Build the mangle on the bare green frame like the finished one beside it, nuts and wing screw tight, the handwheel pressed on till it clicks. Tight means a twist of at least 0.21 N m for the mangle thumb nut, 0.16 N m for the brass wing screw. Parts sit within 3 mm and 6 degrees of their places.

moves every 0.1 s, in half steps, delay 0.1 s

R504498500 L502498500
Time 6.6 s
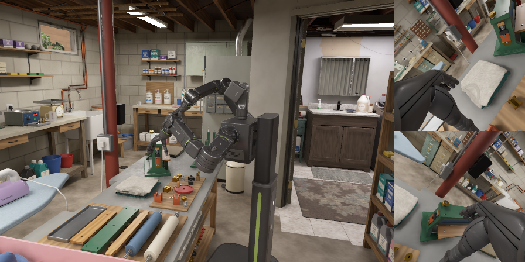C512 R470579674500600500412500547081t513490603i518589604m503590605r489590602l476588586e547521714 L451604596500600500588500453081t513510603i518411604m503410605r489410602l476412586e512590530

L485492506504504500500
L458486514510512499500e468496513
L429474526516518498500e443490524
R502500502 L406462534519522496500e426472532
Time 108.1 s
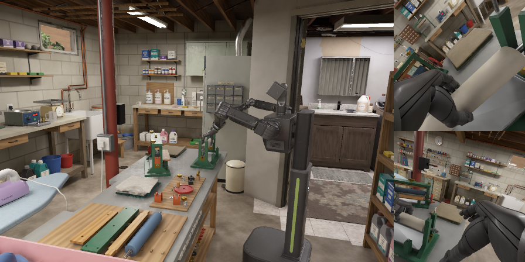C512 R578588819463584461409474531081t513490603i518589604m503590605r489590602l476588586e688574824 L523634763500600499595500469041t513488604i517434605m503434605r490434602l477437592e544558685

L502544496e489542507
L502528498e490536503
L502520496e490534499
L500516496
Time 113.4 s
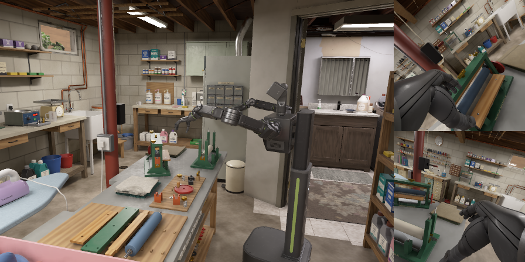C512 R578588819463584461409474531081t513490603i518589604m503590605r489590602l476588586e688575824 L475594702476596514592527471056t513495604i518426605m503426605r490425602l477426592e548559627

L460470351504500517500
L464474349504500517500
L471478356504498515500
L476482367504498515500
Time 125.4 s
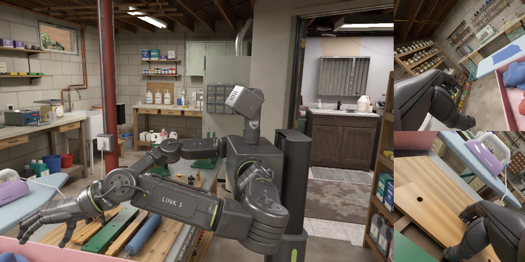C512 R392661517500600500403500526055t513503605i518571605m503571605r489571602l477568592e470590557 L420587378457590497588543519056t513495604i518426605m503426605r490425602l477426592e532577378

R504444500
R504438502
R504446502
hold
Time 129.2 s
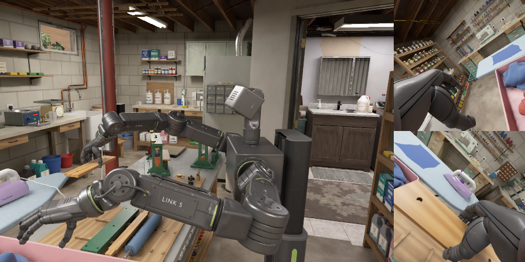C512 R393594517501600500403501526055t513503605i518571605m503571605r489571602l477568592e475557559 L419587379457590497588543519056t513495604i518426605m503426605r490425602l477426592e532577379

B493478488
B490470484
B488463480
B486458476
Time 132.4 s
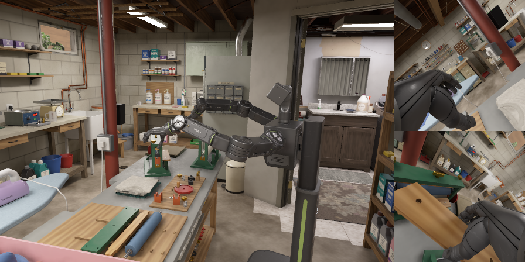C512 R489594714500600500428500570055t513503605i517571606m504571605r490571602l477568592e581557710 L445587580461590518586543474056t513495604i518426605m503426605r490425602l477426592e544577525

hold
R504492500 L504492500
R506478503t501519499r500497500e496484496 L504478502e498480502
R506462501e496468496 L504460502e498462502
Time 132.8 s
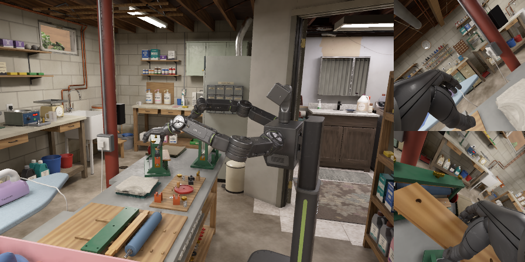C512 R489594714500600500428500570055t513503605i517571606m504571605r490571602l477568592e581557710 L445587579461590518587543474056t513495604i518426605m503426605r490425602l477426592e544577525

R504444500e497454494 L504444500e498448504
R504438500e495448493 L504436500e496444504
R504436500e495446493 L504436500e496440504
R504438500e496446496 L504438500e498440504
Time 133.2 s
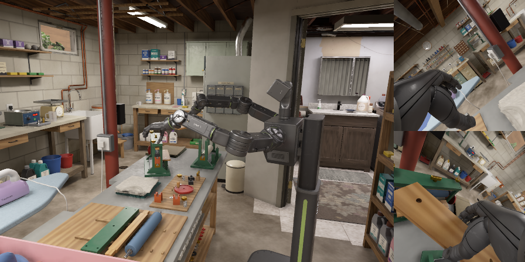C512 R489587714500600500428500570055t513503605i517571606m504571605r490571602l477568592e581551710 L445579579461590518586543474056t513495604i518426605m503426605r490425602l477426592e543570525

R504440500e496446496 L504438502e498440502
R504440500e496446496 L504440502e498440502
R504442500e496446496 L504442500e498442502
R504450500e496448500 L504450500e500444500
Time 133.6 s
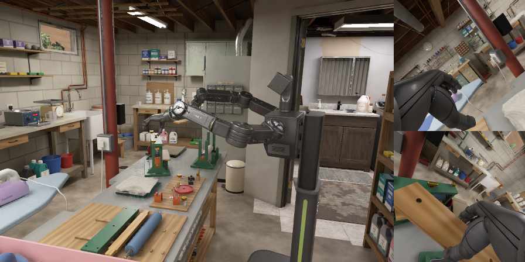C512 R489577714500600500428500570055t513503605i517571606m504571605r490571602l477568592e581541710 L445570579461590518587543474056t513495604i518426605m503426605r490425602l477426592e543561525

R504466500e496462500 L504466500e500458500
hold
hold
hold
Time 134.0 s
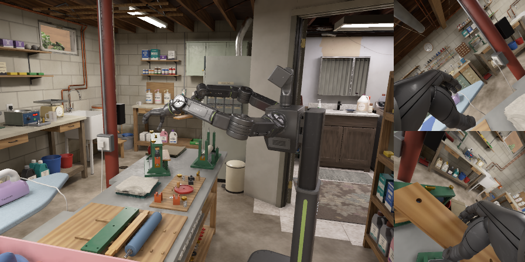C512 R489571714500600500428500570055t513503605i517571606m504571605r490571602l477568592e581534710 L445563579461590518586543474056t513495604i518426605m503426605r490425602l477426592e544553525

hold
R506496501
hold
B500499500
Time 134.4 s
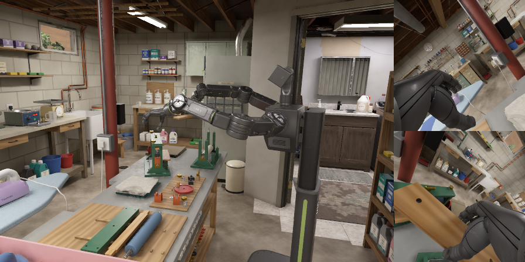C512 R489571714500600500428500570055t513503605i517571606m504571605r490571602l477568592e581534710 L445563579461590518587543474056t513495604i518426605m503426605r490425602l477426592e544553525

B503489500
B507474501
B510462502
B511459502
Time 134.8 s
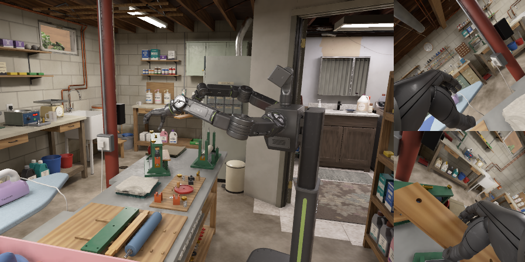C512 R490570719500600501428500569055t513503605i517571606m504571605r490571602l477568592e583534716 L447564584461590519587543475056t513495604i518426605m503426605r490425602l477426592e545553530

B509464501
B506477501
hold
hold
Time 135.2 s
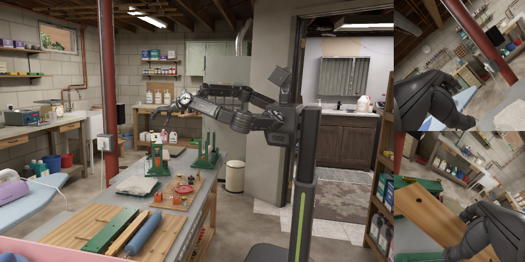C512 R494571736500600499428501569055t513503605i517571606m504571605r490571602l477568592e586534730 L451562602460590517587543474056t513495604i518426605m503426605r490425602l477426592e549553544

hold
hold
hold
hold
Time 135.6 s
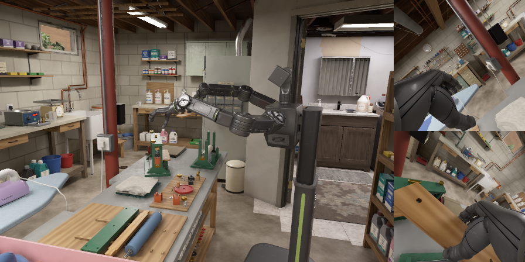C512 R493570732500600501428500569055t513503605i517571606m504571605r490571602l477568592e586534730 L450564597461590518587543475056t513495604i518426605m503426605r490425602l477426592e549553544

hold
hold
hold
hold
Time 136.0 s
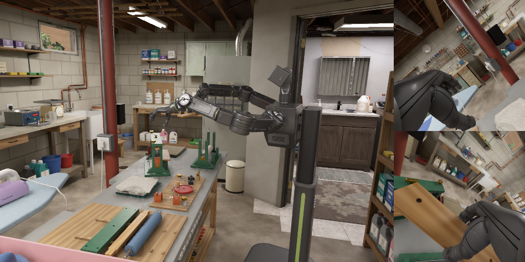C512 R493571733500600500428500569055t513503605i517571606m504571605r490571602l477568592e586534730 L450563598461590518587543475056t513495604i518426605m503426605r490425602l477426592e549553544

hold
hold
R530514499504496502500
R557532492507494507500
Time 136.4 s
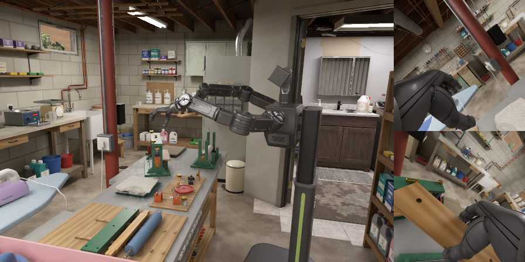C512 R493571733500600500428500569055t513503605i517571606m504571605r490571602l477568592e586534730 L450563598461590518587543475056t513495604i518426605m503426605r490425602l477426592e549553544

R589552492509490509500e576468581 L504498498
R615568494509486511500e589466584
R631580498509482511500t499518499m499495499e595478585
R637588501507480509500e595504589
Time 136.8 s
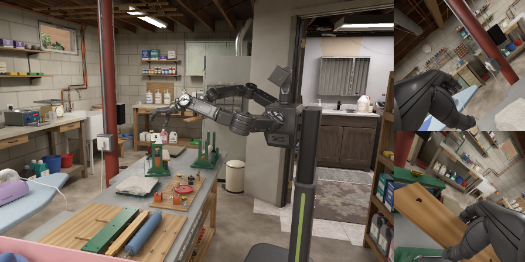C512 R506579732494600506424492564055t513503605i517571606m504571605r490571602l477568592e596529741 L450563598461590518587543475056t513495604i518426605m503426605r490425602l477426592e549553544

R636592505507478509500
R632596510505476509500
R625600516503474506500
R618604525502472504500
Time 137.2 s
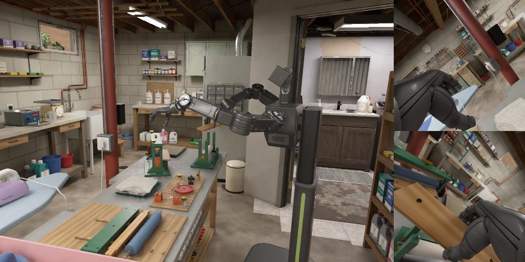C512 R527594734487599510417484554055t513503605i517571606m503571605r490571602l477568592e612531755 L450563598461590518587543475056t513495604i518426605m503426605r490425602l477426592e549553544

R605612538500470500500e595578567
R587618550498468496500e596598561
R559622565495468489500e581604547
R530622578494470485500e553590530
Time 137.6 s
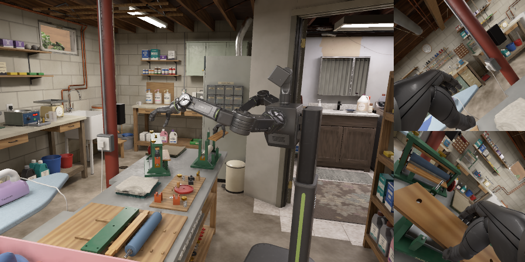C512 R542612740486599508409484539055t513503605i517571606m503571605r490571602l477568592e627543767 L451563598461590518587543475056t513495604i518426605m503426605r490425602l477426592e549553544

R497614584492474481500e515570514
R473600582492478479500e476548499
R458580568494484481500
R456556552496490485500
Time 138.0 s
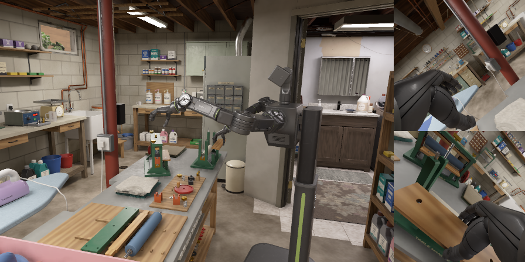C512 R542631752496600502403496526055t513503605i517571606m503571605r490571602l477568592e632555770 L451563598461590518587543475056t513495604i518426605m503426605r490425602l477426592e549553544

R468532533497494492500
hold
hold
hold
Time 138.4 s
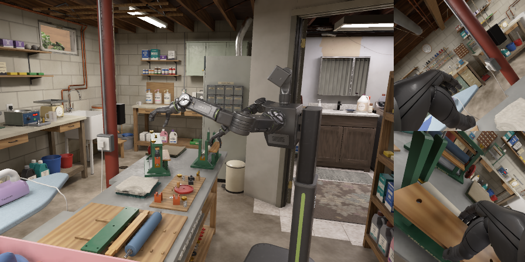C512 R538637758502600500402502522055t513503605i517571606m503571605r490571602l477568592e625557769 L450563598461590518587543475056t513495604i518426605m503426605r490425602l477426592e549553544

hold
hold
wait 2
R502498498
hold
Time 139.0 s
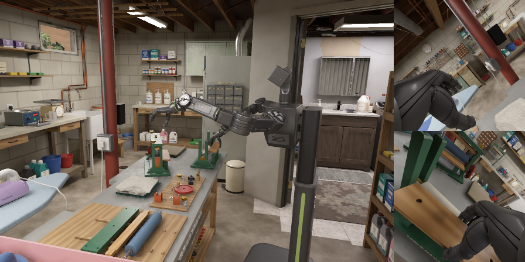C512 R537637758501600500402501522055t513503605i517571606m503571605r490571602l477568592e625557768 L450563598461590518587543475056t513495604i518426605m503426605r490425602l477426592e549553544

hold
R500508500496502504500
R502518500493502505500
R502524500493502505500
R502522500496500504500
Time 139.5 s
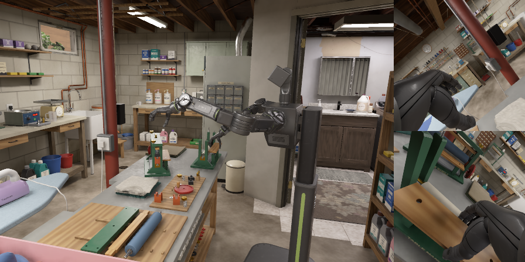C512 R537638757500600498403500523055t513503605i517571606m503571605r490571602l477568592e625558769 L450563598461590518587543475056t513495604i518426605m503426605r490425602l477426592e549553544

R502522500i501490499m501495500r499497501
R502520500
R502520500
R502518500
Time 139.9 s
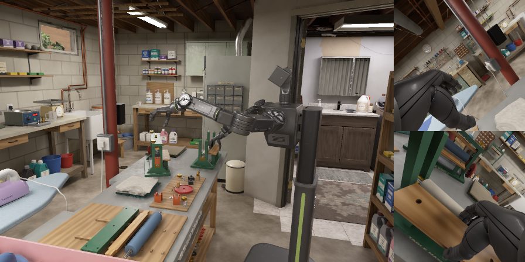C512 R537642757499600496403500523055t512503605i518571606m503571606r489571603l477568592e625561768 L450563598461590518587543475056t513495604i518426605m503426605r490425602l477426592e549553544

R502512500
hold
hold
hold
hold
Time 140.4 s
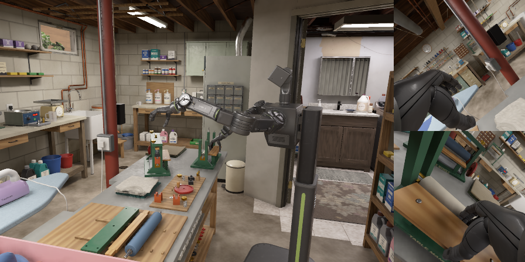C512 R537644758499600496403500523055t512503605i518570606m503571606r489571603l477568592e624562768 L451563598461590518587543475056t513495604i518426605m503426605r490425602l477426592e549553544

Rt500509500i500495500m500497500r500499500
Rt500501500i500500501m500500501r500500501
Rt500499500i500501500m500501500r500501500l500501500
Rt500499500i500502500m500502500r500502500l500502500
Rt500498500i500502499m500503499r500503499l500503500
Rt500498500i500503500m500504500r500503500l500503500
Rt500498500m500504500l500503500
Rt500499500m500505500
Rt500502500m500505500
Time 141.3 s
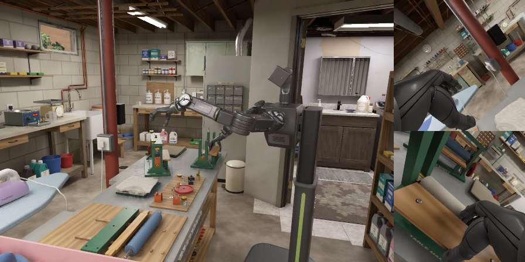C512 R537644757499600496403499523062t512499604i518574606m503572606r489575603l477572592e624563768 L451563598461590518587543475056t513495604i518426605m503426605r490425602l477426592e549553544

Rm500505500
Rm500505500
Rm500506500
hold
hold
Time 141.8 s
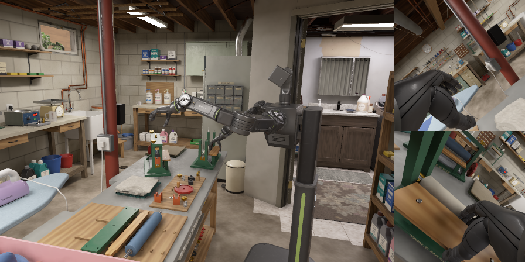C512 R537644757499600496403499523061t513501604i518575606m503574606r489575603l477573592e624563768 L451563598461590518587543475056t513495604i518426605m503426605r490425602l477426592e549553544

R500490500m500506500 L494526499492510503500t500495500i500505500m500505500r500505500l500505500
R500478500 L486554497483522506500i500510500
R500462500m500506500 L480586496475534511500t500495500i500505500m500505500r500505500l500505500
R504450502 L478604496468542515500t499495500i500505500m500505500r500505500l500503500
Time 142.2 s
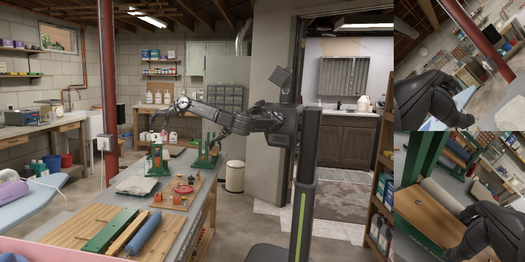C512 R537642757499600496403500523063t513501604i518575606m503578606r489575603l477573592e624562768 L449568598460590516584543466047t513491604i518433606m503430605r490430602l477431592e549554544

R520446520496508502500i500501500m500499500r500501500l500501500 L481618494464548516500t499496500m500505500r500505500
R540446541492516503500i500502500r500503499l500504499 L485622492462550518500t499500500i500501500m500501500
R559440567487524507500e588494520 L489624491460552520500t501491499i500505499m500502499
R571432586485530508500r501502499l500503499e605494517 L493626489459552522500t500498500i500501500m500501500
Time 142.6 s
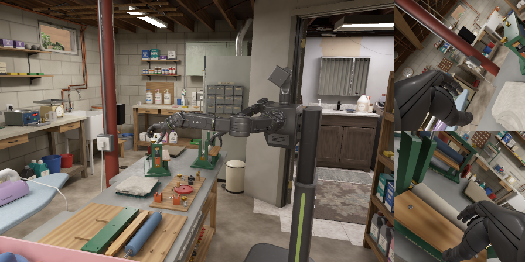C512 R540634761497600494404499528064t513501604i518576606m503578606r489577603l477575591e629558770 L445588597456589510567540438041t512488605i518435605m503434605r490435602l477433592e547557545

R580426599485538510500l500502500 L500626484461552524500t501492499i500505500m500503500
R581422605483542510500 L504628478461552524500t500502500i500498500m500501500
R579418607483546512500l500501500 L509626473463552526500
R577416609484546514500l500502499 L515628469463554526500
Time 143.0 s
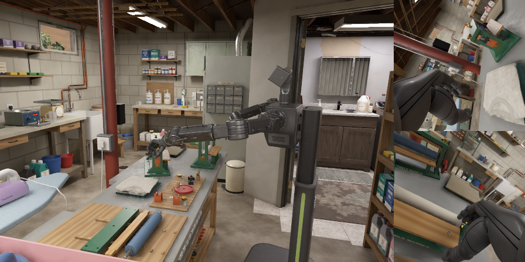C512 R552622777490599486412497547064t513501604i518577606m503578606r490578602l477578591e647557772 L445608594447585504541530414033t513483604i518438605m503437605r490435602l477433592e545561548

R573416610484550516500 L522628466463554526500
R570416612486552517500 L528628463465554526500e492566515
R564416614486556519500 L533622459467552525500e500566514
R560416615488556521500 L537616458471548523500e500570514
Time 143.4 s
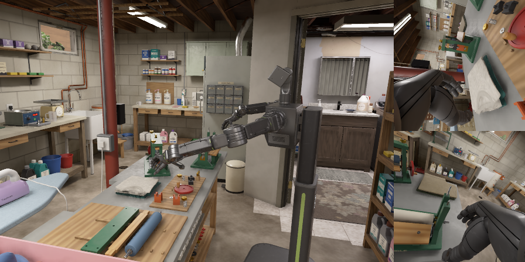C512 R563608795476596483429495570064t513501604i518577606m503578606r490578602l477577591e662558771 L447629589437577506510515402037t513485604i518436605m503436605r490435602l477433592e543570550

R552420610490556521500 L534598461476540519500e505562513
R545428601492554521500 L530578467480532516500e507552511
R535438586494546517500 L520550478487520511500
R527454567494536515500 L511526487493512505500
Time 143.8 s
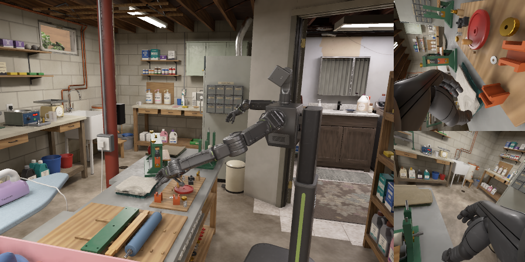C512 R570596812460591486454493589064t513501604i518577606m503578606r490578602l477577591e669558769 L452644584431571511487502401037t513485604i518436605m503436605r490435602l477433592e544580552

R517470544497524510500
hold
hold
hold
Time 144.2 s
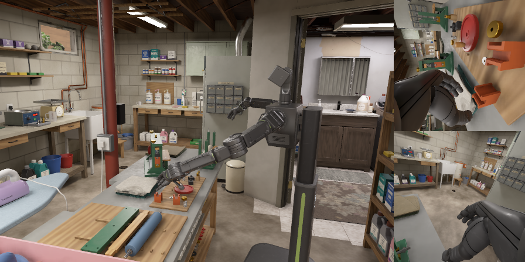C512 R573591820454588490467493594064t513501604i518577606m503578606r490578602l477577591e670557769 L452646583430571512483500401037t513485604i518436605m503436605r490435602l477433592e544582552

hold
R502498498 L504518502
L504536504
L504552504e493544527
L502556502e494550534
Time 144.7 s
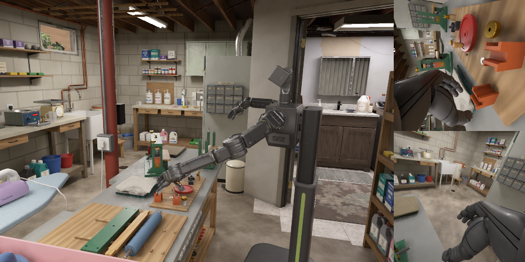C512 R573591820454588490467493594064t513501604i518577606m503578606r490578602l477577591e670557769 L453647583430571512483500401037t513485604i518436605m503436605r490435602l477433592e544584553

L504552500e495546532
L504540498e495536526
L504526498
hold
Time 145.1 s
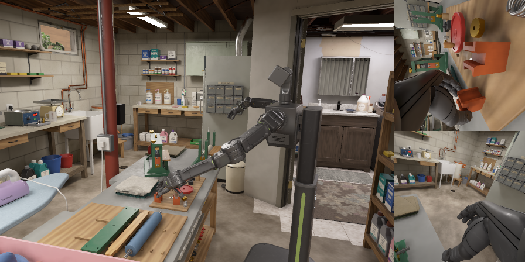C512 R573591820454588490467493594064t513501604i518577606m503578606r490578602l477577591e670557769 L453657583430571512483500401037t513485604i518436605m503436605r490435602l477433592e543591558

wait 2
L502498500
hold
Lt500496500i500504500m500504500r500505500l499505500
hold
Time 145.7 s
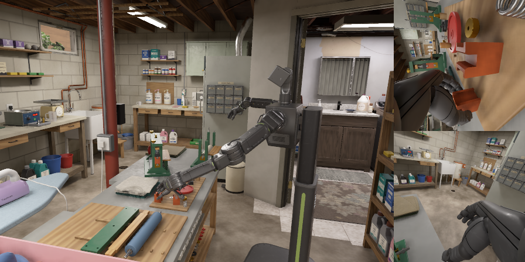C512 R573591820454588490467493594064t513501604i518577606m503578606r490578602l477577591e670557769 L453659583430571512483500401037t513485604i518436605m503436605r490435602l477433592e543592559

Lt500496500i500504500m500504500r500505500
Lt500497500i500504500m500504500r500505500l500505500
Lt500497500i500504500m500504500r500505500l500505500
Lt500501500i500504500m500504500r500505500l500505500
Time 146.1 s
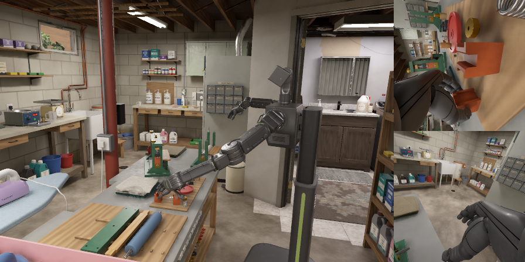C512 R573591820454588490467493594064t513501604i518577606m503578606r490578602l477577591e670557769 L453659583430571512483500401028t513481604i518440605m503441605r490441602l477439592e543592559

Lt499500500i500499500m500499500r500501500l500504500
Lt500491498i500503499m500500499r500501500
Lt501482496i500507498m500503499r500501500
Lt502479494i500510497m500505498r500504499
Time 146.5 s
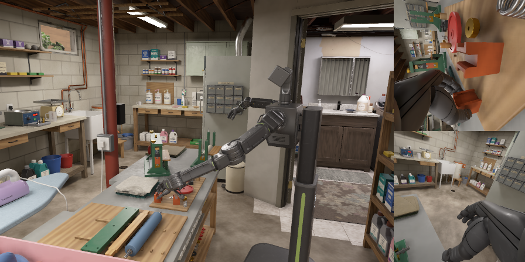C512 R573591820454588490467493594064t513501604i518577606m503578606r490578602l477577591e670557769 L453658583430571512483500401028t513483604i518442605m503442605r489443602l477444592e543592559

L502494500
L502484498i499512497m500506498r501505498l500501500
L502470498m500505499
L502454498t500481494e511482475
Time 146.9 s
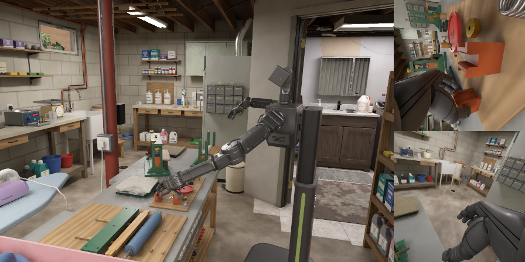C512 R573591820454588490467493594064t513501604i518577606m503578606r490578602l477577591e670557769 L453658583430571512483500401024t514479604i518442605m503443604r489443602l477445592e543592559

L502444500r500503499e513480473
L502438500e513480473
L502446500e513482477
L502466500
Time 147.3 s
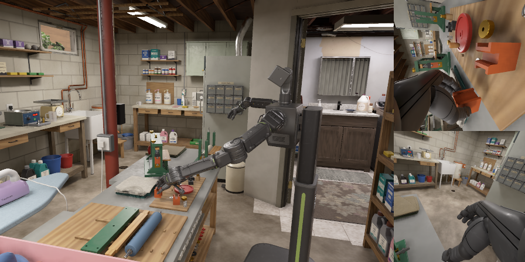C512 R573591820454588490467493594064t513501604i518577606m503578606r490578602l477577591e670557769 L453650583430571512483500401024t514479604i517442605m503444605r490444602l477446592e545588554

hold
Lt498481495
hold
hold
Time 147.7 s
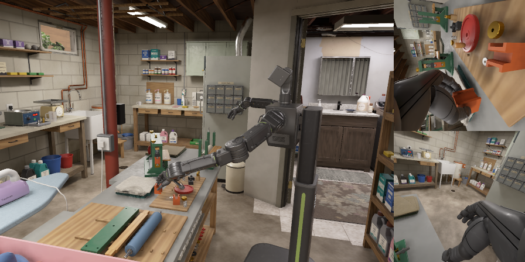C512 R573591820454588490467493594064t513501604i518577606m503578606r490578602l477577591e670557769 L453646583430571512483500401024t514479604i517442605m503443605r489444602l477446592e546587552

L514480524500502500500
L527462551
L543442581500504500500
L555430603
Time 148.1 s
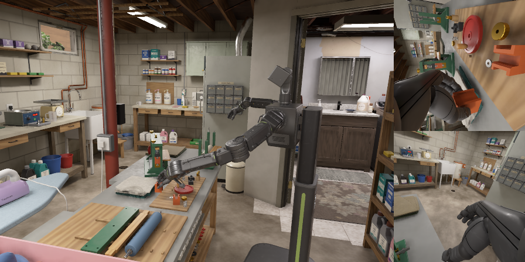C512 R573591820454588491467493594064t513501604i518577606m503578606r490578602l477577591e670557769 L454644586430571512483500401024t512480605i517443605m503444605r489443602l477446592e547585550

L562422615502504502500
L565418624502504502500
L567418626
L567418628502506500500
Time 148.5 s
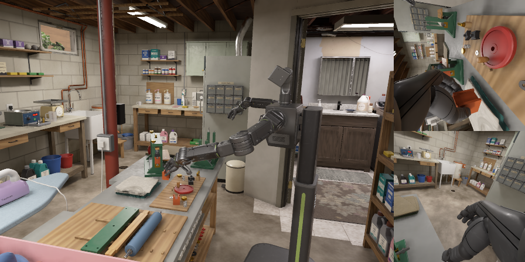C512 R573591820454588491467493594064t513501604i518577606m503578606r490578602l477577591e670557769 L463633604430570513481499402024t512480605i517443605m503444605r489443602l477446592e550576545

L567418628
L567418628502506500500
L567420628502504502500
L567422628502504502500
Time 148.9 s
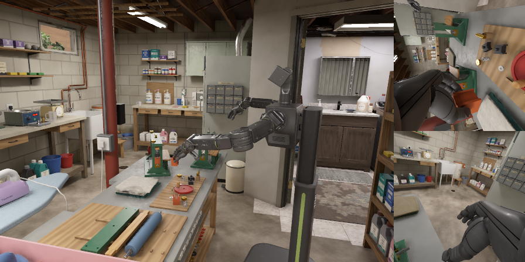C512 R573591820454588491467493594064t513501604i518577606m503578606r490578602l477577591e669557769 L473620624431570515479499402024t512480605i517443605m503444605r489443602l477446592e549572545

L564426630502504502500
L564428630
L564430630502504500500
L566432632
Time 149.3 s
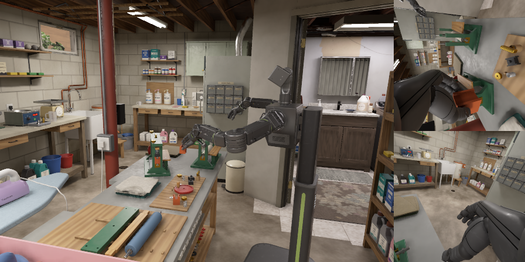C512 R573591820454588491467493594064t513501604i518577606m503578606r490578602l477577591e669557769 L484608646430570516476499403024t512480605i517443605m503444605r489443602l477446592e543576551

L566436634502504500500
L566440636502504502500
L566446638500504502500
L565452640500506502500e446506641
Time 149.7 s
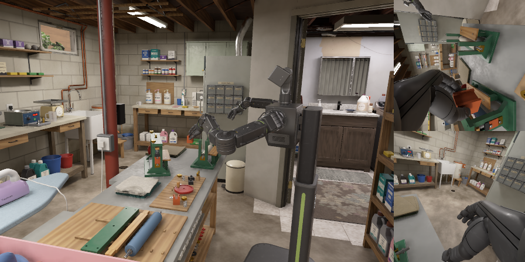C512 R573591820454588491467493594064t513501604i518577606m503578606r490578602l477577591e670557769 L494598668431570518474500403024t512480605i517443605m503444605r489443602l477446592e533582567

L565462642500506500500e454492644
L563472646500506500500
L560486647
L556500647500506500500
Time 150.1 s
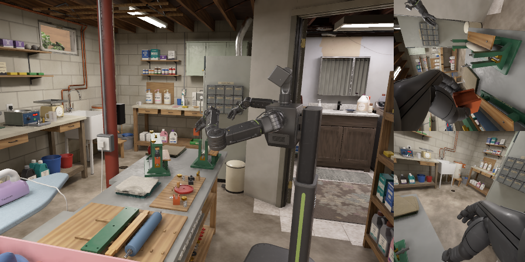C512 R573591820454588491467493594064t513501604i518577606m503578606r490578602l477577591e670557769 L504591691431570519472499404024t512480605i517443605m503444605r489443602l477446592e525582590

L551516640500506500500
L543530627498506500500
L533538604
L522538579
